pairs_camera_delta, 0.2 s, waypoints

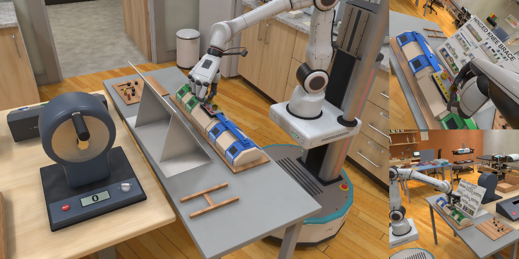R 53 -114 1401, -2 81 59, -55 48 -68, 8, tips 23 44 154, 26 85 156, 9 63 99, -14 59 87, -30 58 79. Base. Camera 825, 2 -81 -59

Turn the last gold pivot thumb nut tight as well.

position x=+1 y=+0 z=+0 grip=+5 thumb thumb_x=+2 thumb_y=-4 thumb_z=+0 index index_x=-1 index_y=+4 index_z=+0 middle middle_x=+0 middle_y=+0 middle_z=+0 ring ring_x=+0 ring_y=+0 ring_z=+0 little little_x=+0 little_y=+0 little_z=+0 | base forward=+0 left=+0 turn_left=+0.0
